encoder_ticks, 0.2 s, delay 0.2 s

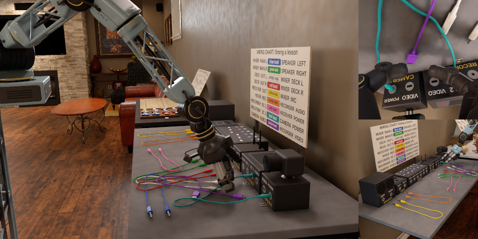R joints 57 65 25 89 -52 9 -61, 734 -485 47, 43 -10 -90, 45 88 12, 33, tips 0 -29 158, 30 125 157, 0 27 160, -30 125 157. Torso joints 643. Camera 285 -1398 469, 29 94 -20, 95 -30 -3
2691,2791,2331,3064,1455,2154,1356,33,0,-29,158,30,125,157,0,27,160,-30,125,157,643

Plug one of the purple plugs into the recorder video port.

2682,2830,2315,3039,1447,2136,1351,32,0,-29,158,30,125,157,0,27,160,-30,125,157,643
